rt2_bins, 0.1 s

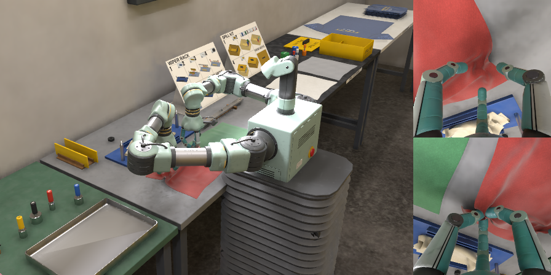R 405 55 880, 0 0 -100, 0 100 0, 3, tips 0 -3 145, 11 8 142, -9 8 144. L 405 241 874, 0 0 -100, -1 100 0, 58, tips 0 37 147, 32 -18 146, -32 -18 147. Base. Camera -584 1399 1822, 50 -73 -48, -82 -57 0

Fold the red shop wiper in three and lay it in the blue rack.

0 128 128 128 128 128 128 236 128 128 128 128 128 128 128 128 128 128 128 127 128 128 128 151 128 128 128 128 128 128 128 128 128 128 128 128
